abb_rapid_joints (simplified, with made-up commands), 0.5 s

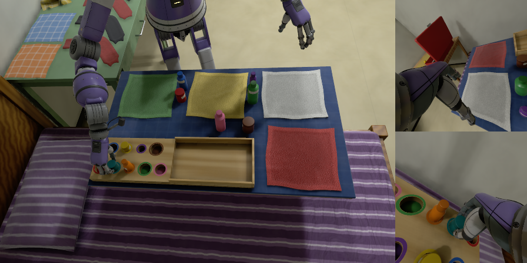R joints 44 44 -27 72 25 -55 39, 555 -427 56, 0 -3 -100, 91 -42 2, 29, tips 15 23 125, 23 68 125, 7 67 125, -10 43 56. L joints 5 51 21 138 39 -95 42, 363 359 243, 0 0 -100, -94 -34 0, 96, tips 15 12 123, 21 -106 124, 4 -106 125, -13 -107 122. Torso joints 497. Base. Camera 1094 -92 992, -52 2 -85, 25 96 -13
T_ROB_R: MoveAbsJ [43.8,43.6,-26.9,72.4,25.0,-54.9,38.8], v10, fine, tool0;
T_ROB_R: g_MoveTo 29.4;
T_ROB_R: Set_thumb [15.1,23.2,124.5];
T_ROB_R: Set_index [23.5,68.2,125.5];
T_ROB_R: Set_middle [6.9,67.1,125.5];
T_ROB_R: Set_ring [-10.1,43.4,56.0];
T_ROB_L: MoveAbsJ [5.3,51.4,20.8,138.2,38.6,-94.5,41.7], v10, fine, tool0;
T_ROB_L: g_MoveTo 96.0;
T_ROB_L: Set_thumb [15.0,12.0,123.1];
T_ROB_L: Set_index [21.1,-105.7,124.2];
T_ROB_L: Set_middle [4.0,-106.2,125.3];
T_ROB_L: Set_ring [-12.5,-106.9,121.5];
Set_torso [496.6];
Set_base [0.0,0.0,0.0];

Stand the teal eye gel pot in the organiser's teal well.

T_ROB_R: MoveAbsJ [43.6,43.1,-27.0,71.4,24.6,-53.9,38.8], v20, fine, tool0;
T_ROB_R: g_MoveTo 14.3;
T_ROB_R: Set_thumb [17.9,36.4,121.4];
T_ROB_R: Set_index [22.4,60.5,123.6];
T_ROB_R: Set_middle [5.9,63.2,123.5];
T_ROB_R: Set_ring [-10.1,43.4,56.1];
Set_base [0.1,0.1,0.0];
